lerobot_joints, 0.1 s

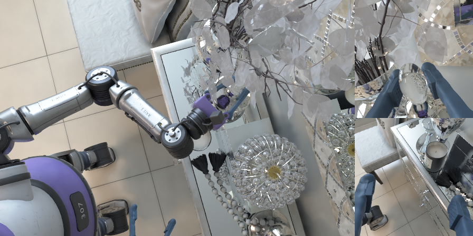R joints 58 31 -35 133 -106 89 36, 397 -55 303, 34 67 -65, 76 -61 -23, 100. L joints 68 18 -49 89 -18 -86 -122, 705 216 393, 89 44 -7, 44 -90 0, 24. Torso joints 235. Camera 516 115 1175, 2 8 -100, 96 -27 0
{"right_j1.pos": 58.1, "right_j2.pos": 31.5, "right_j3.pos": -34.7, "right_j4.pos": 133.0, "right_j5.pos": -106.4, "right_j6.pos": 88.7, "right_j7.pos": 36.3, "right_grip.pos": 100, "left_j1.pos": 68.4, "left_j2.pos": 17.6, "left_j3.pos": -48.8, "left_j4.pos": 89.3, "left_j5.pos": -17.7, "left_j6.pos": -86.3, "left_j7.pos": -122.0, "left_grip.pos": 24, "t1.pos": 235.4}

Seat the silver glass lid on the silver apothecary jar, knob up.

{"right_j1.pos": 58.1, "right_j2.pos": 31.5, "right_j3.pos": -34.7, "right_j4.pos": 133.1, "right_j5.pos": -106.4, "right_j6.pos": 88.7, "right_j7.pos": 36.3, "right_grip.pos": 100, "left_j1.pos": 68.2, "left_j2.pos": 17.6, "left_j3.pos": -48.9, "left_j4.pos": 89.4, "left_j5.pos": -17.9, "left_j6.pos": -86.4, "left_j7.pos": -121.9, "left_grip.pos": 0, "t1.pos": 235.4}
